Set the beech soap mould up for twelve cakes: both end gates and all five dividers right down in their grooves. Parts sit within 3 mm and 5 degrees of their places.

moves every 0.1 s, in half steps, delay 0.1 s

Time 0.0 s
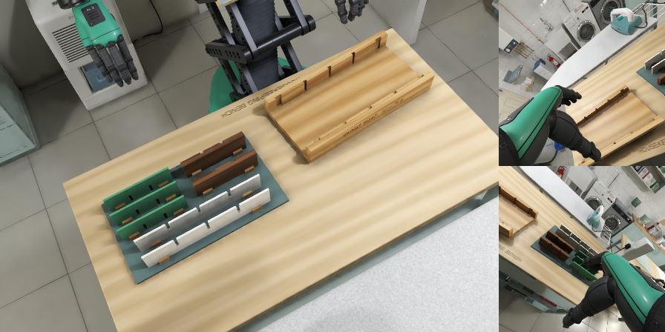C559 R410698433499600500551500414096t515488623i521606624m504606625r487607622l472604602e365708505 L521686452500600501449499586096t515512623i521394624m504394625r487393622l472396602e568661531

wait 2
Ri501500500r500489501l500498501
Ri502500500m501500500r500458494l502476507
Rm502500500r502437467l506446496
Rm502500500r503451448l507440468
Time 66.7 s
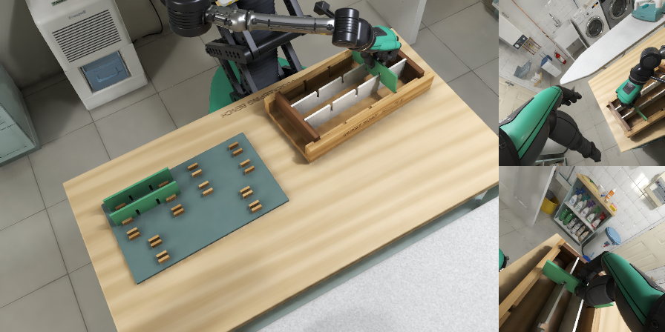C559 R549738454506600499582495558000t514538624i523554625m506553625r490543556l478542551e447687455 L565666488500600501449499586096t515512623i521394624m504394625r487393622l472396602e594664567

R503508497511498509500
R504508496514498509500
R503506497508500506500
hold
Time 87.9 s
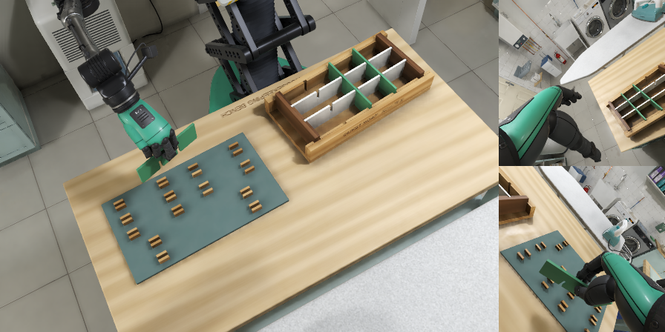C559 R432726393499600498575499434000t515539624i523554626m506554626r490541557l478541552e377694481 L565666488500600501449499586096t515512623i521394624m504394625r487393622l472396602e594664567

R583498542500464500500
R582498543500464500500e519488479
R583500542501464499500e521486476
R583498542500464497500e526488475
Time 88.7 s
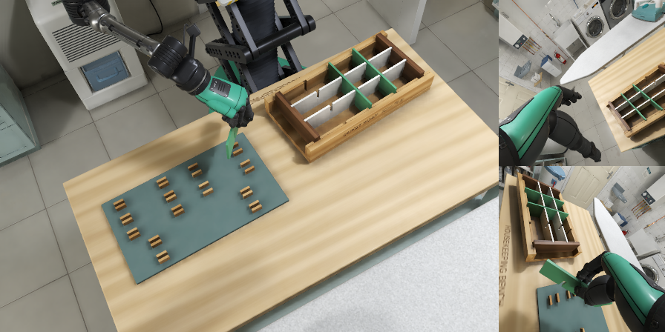C559 R470726410501600497599499483000t515539624i523554626m506554626r490543556l478542551e387690471 L565666488500600501449499586096t515512623i521394624m504394625r487393622l472396602e594664567

R582498543499464499500
R583498542499464499500
R583500542500464500500e560486469
R583500542500464500500e567484471
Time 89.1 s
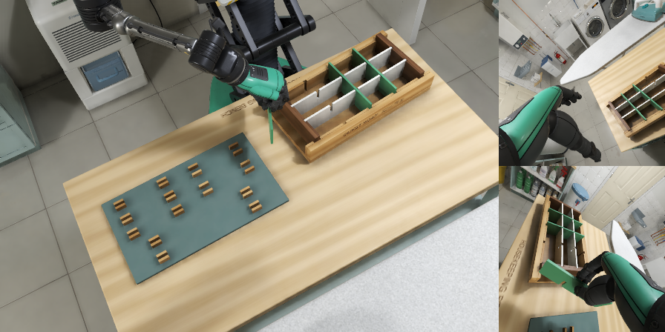C559 R488726419501600496599499511000t515539624i523554626m506554626r490543556l478542551e398688464 L565666488500600501449499586096t515512623i521394624m504394625r487393622l472396602e594664567

R583498542499464499500e565490475
R580498542499464499500e568494478
R575504539500468500500
R566504533499472499500
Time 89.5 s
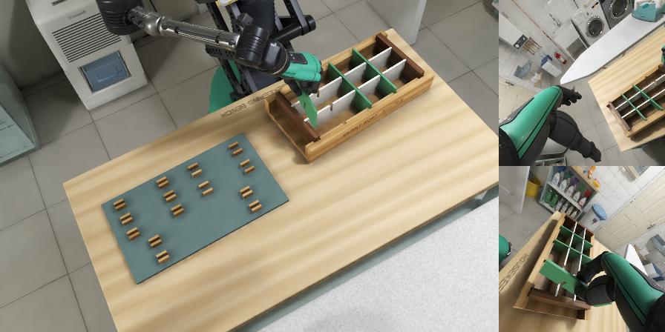C559 R507726428502600496593500538000t515539624i523554626m506554626r490543556l478542551e413686458 L565666488500600501449499586096t515512623i521394624m504394625r487393622l472396602e594665567

R548508526499480499500
R530510516499486499500
R514508509
hold
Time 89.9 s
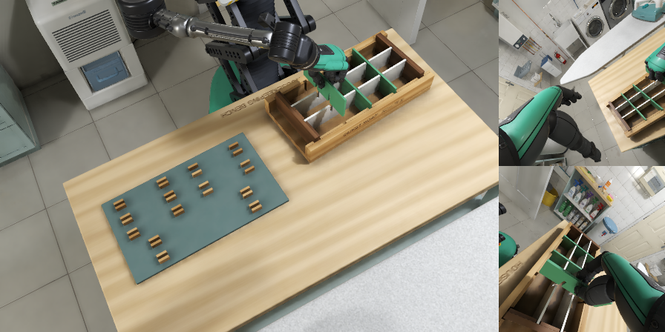C559 R518728433503600496585500553000t515539624i523554626m506554626r490543556l478542551e424687455 L565666488500600501449499586096t515512623i521394624m504394625r487393622l472396602e594664567

hold
hold
R497500500503498497500
R496504499509496492500
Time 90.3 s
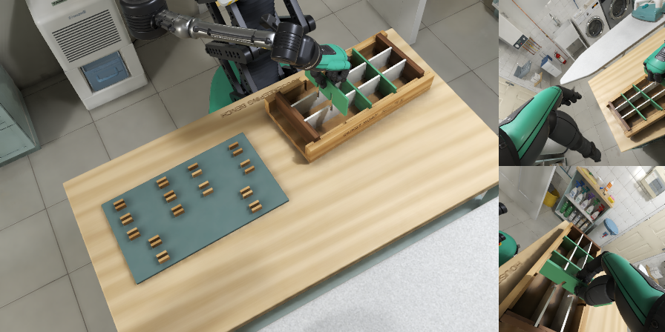C559 R519729433503600496585499553000t515539624i523554626m506554626r490543556l478542551e424687455 L565666488500600501449499586096t515512623i521394624m504394625r487393622l472396602e594664567

R494508497509496492500
R496508499
R499510501
R500510503
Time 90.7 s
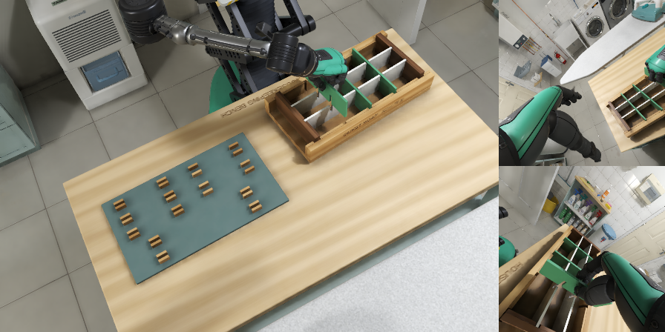C559 R518730433507600500583494555000t515539624i523554626m506554626r490543556l478542551e423690455 L565666488500600501449499586096t515512623i521394624m504394625r487393622l472396602e594664567

R500510500
R500510500e500498500
R500510500e500498500
R500510500e500502500
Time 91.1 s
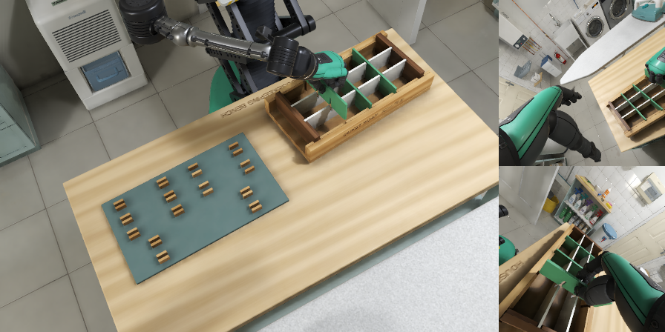C559 R518733433507600500583494555000t515539624i523554626m506554626r490543556l478542551e423690455 L565666488500600501449499586096t515512623i521394624m504394625r487393622l472396602e594665567

R499510501e496504501
R499510501e496502501
R500510500t500512496i499493497m500495498
R500508500
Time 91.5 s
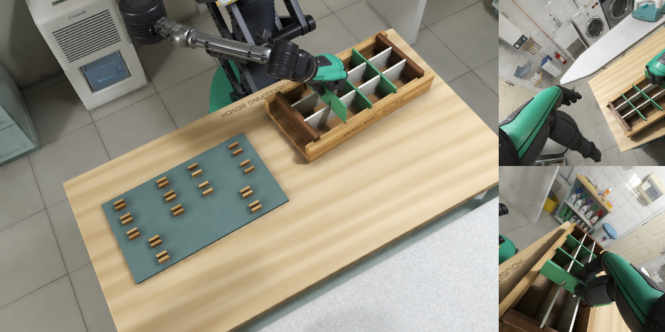C559 R518735433507600500583494555000t515539624i523554626m506554626r490543556l478542551e423691455 L565666488500600501449499586096t515512623i521394624m504394625r487393622l472396602e594664567

R499504501
R497504503
R499506501503500500500
R500508500504498501500
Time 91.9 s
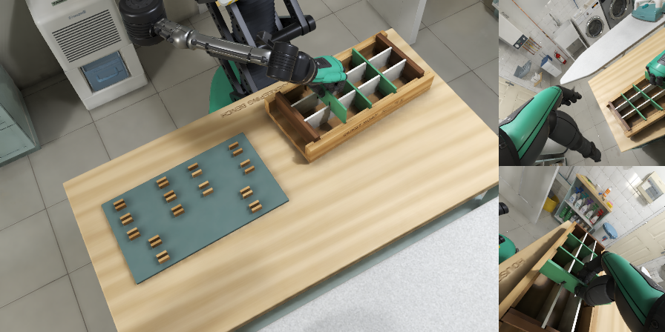C559 R518737433507600500583494555000t514539624i524554625m506554626r490543556l478542551e423691455 L565666488500600501449499586096t515512623i521394624m504394625r487393622l472396602e594664567

R500510500503498503500
R500512500503500503500
R500512500503500503500
R499498501500500500500
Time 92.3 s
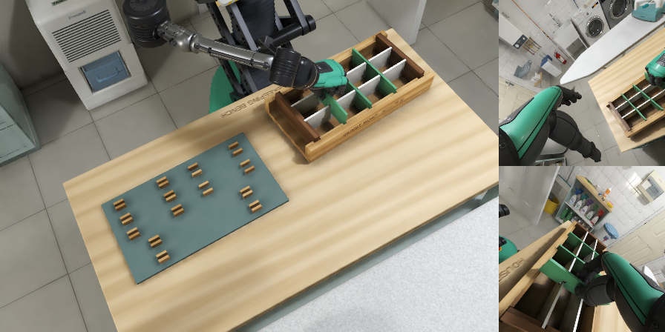C559 R518739433506600503583493555000t514539624i524554625m506554626r490543556l478542551e424692454 L565666488500600501449499586096t515512623i521394624m504394625r487393622l472396602e594664567

R497498503
hold
hold
hold
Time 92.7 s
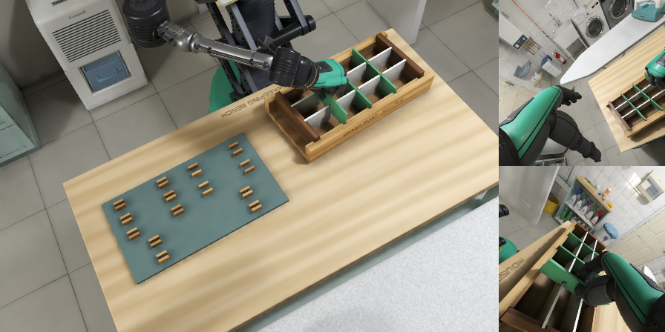C559 R518738433506600503583493555000t514539624i524554625m506554626r490543556l478542551e424692454 L565666488500600501449499586096t515512623i521394624m504394625r487393622l472396602e594664567

hold
Rt502512496m500494497
R500500500500500503500
R503498497501500504500
R506496497501500504500
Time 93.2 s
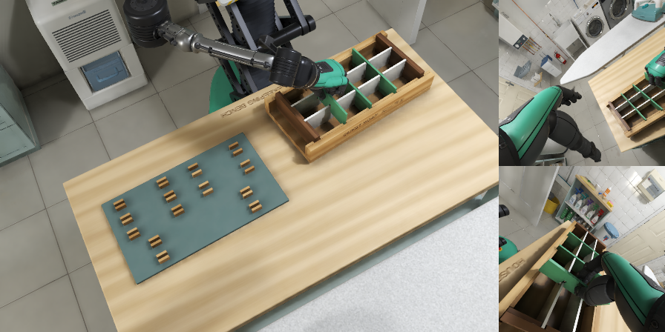C559 R518738432505600503584494555000t515539624i524554625m507554626r490543556l478542551e425692454 L565666488500600501449499586096t515512623i521394624m504394625r487393622l472396602e594664567

R504500499497500503500
R499504501493500499500
R496508504490500493500
R494508506489500491500
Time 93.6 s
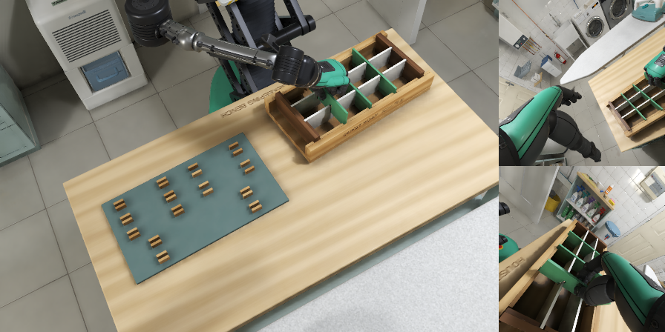C559 R518739433505600501584496555000t515539625i524554625m507554626r490543556l478542551e426692454 L565666488500600501449499586096t515512623i521394624m504394625r487393622l472396602e594664567

R494506506490500493500
hold
R500500503
hold
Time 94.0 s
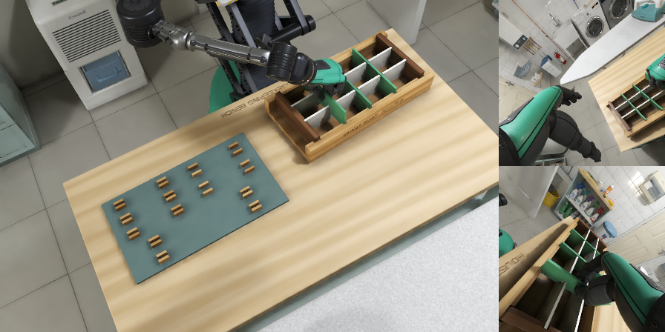C559 R518740433509599495583495555000t515539625i524554625m507554626r490543556l478542551e421692455 L565666488500600501449499586096t515512623i521394624m504394625r487393622l472396602e594664567

hold
R500508500501500501500
R501516499503500506500
R501522499
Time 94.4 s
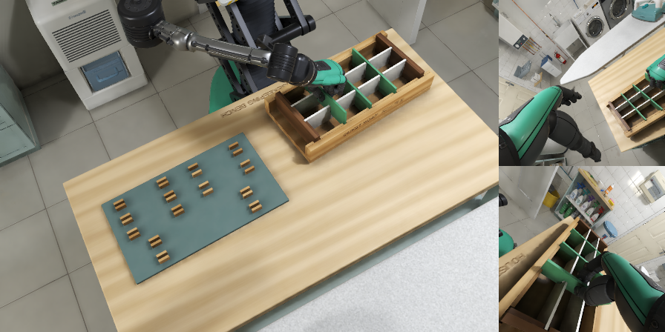C559 R518741433508600496583496555000t515539625i524554625m507554626r490543556l478542551e421693455 L565666488500600501449499586096t515512623i521394624m504394625r487393622l472396602e594664567

R501522499
R500516500
R500510500t501509497i499495498m499496498
R500506500t500503499i500498499m500499499
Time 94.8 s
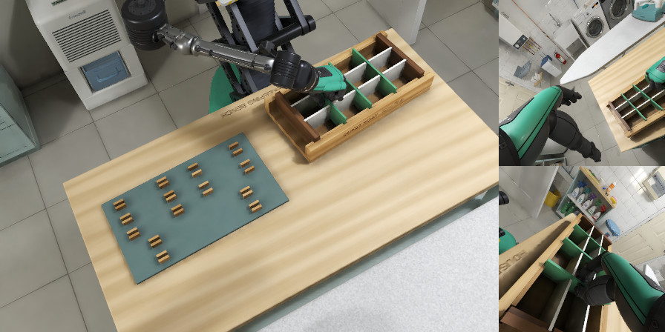C559 R518746433506600496583497555000t515539625i524554625m507554626r490543556l478542551e423694454 L565666488500600501449499586096t515512623i521394624m504394625r487393622l472396602e594664567

Rt500499500i500501500m500501500
Rt500499500i500501500m500501500
Rt500498500i500502500m500502500
Rt500498500i500503500m500503500
Rt500495500i500506500m500506500r500499501l500499501
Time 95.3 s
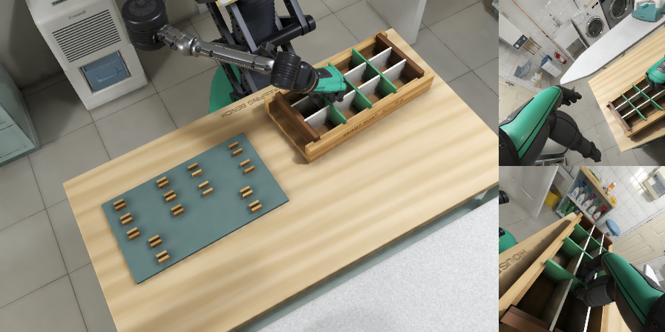C559 R518746433506600496583497555005t515536625i524556625m507556626r490543556l478542551e423695454 L565666488500600501449499586096t515512623i521394624m504394625r487393622l472396602e594664567

Rt500496500r500499502
Rr500498506l501498505
Rr500499504l501499504
Rm500500499l501498503
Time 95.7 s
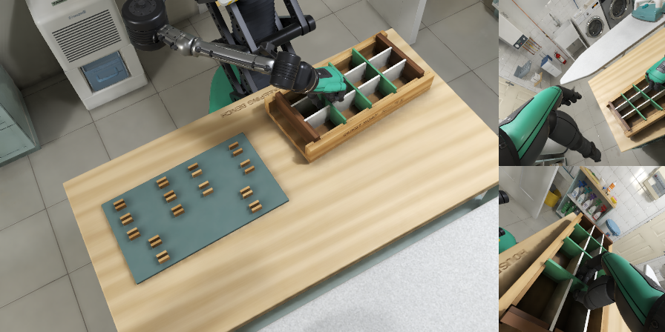C559 R518746433506600496583497555015t515532625i524562625m507562626r490541560l478540554e423695454 L565666488500600501449499586096t515512623i521394624m504394625r487393622l472396602e594664567

Ri499500500r500500502l500500504
hold
Rr500500502
Rr500500502l501500501
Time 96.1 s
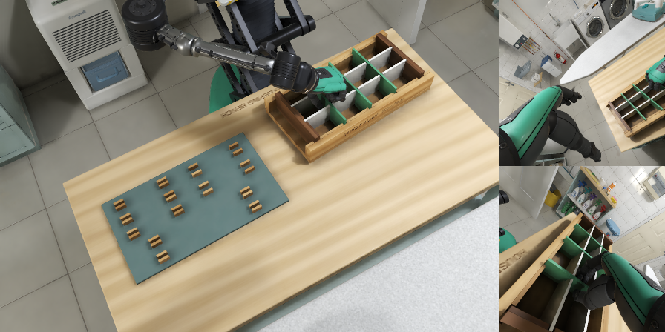C559 R518746433506600496583497555015t515532625i523562625m507561625r490541563l478539559e423695454 L565666488500600501449499586096t515512623i521394624m504394625r487393622l472396602e594664567

R499496501r500500502
R499484501r500500502
R499466501t500498500i500502500m500503500e500484500
R497442506t500492500i500508500m500508500r500499501e494472503
R496426513t500487500i500513500m500513500e494468503
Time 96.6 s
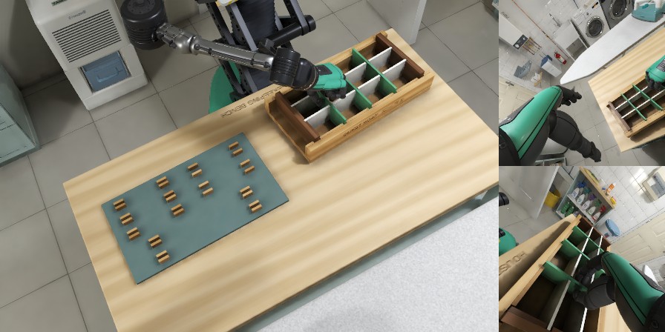C559 R518743433506600496583497555016t515531625i523562625m507562625r490541565l479539559e423693455 L565666488500600501449499586096t515512623i521394624m504394625r487393622l472396602e594664567

R491418525t500484499i500516500m500515500e486468506
R487420535e482470507
R486428537t500494500e480470508
R487438532
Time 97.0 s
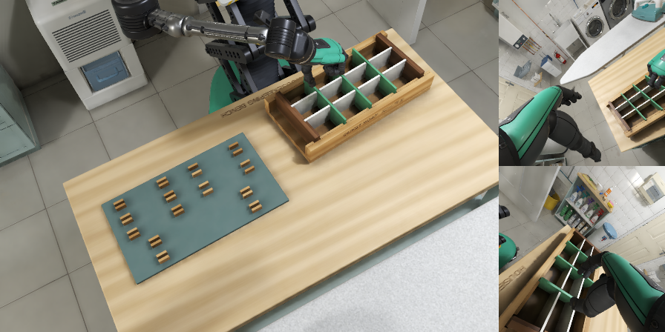C559 R516726438507600496584497555048t515515624i523579625m507578625r490540566l479539559e419686456 L565666488500600501449499586096t515512623i521394624m504394625r487393622l472396602e594664567

R491456523
R496472513
R499486507
hold
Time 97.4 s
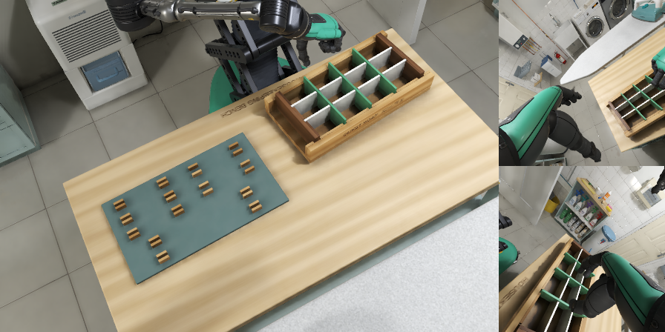C559 R515715443507600496584497555052t515513625i523580625m507580625r490540566l479539559e417683457 L565666488500600501449499586096t515512623i521394624m504394625r487393622l472396602e594664567

hold
hold
hold
hold
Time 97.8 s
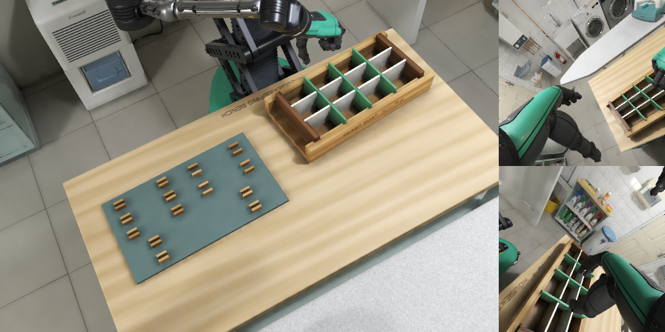C559 R515715444507600496584496555052t515513625i523580625m507580625r490540566l479539559e417682457 L565666488500600501449499586096t515512623i521394624m504394625r487393622l472396602e594664567

hold
hold
hold
hold
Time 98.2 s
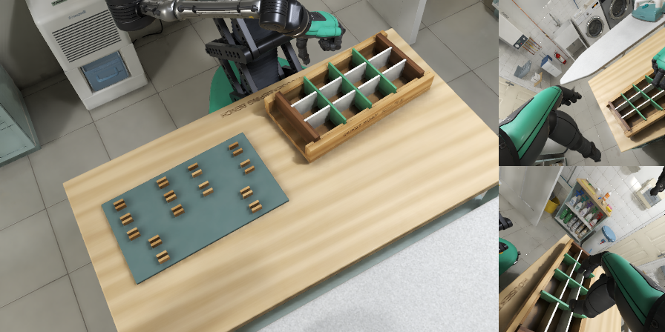C559 R515715444507600497584496555052t515513625i523580625m507580625r490540566l479539559e417682457 L565666488500600501449499586096t515512623i521394624m504394625r487393622l472396602e594664567

done
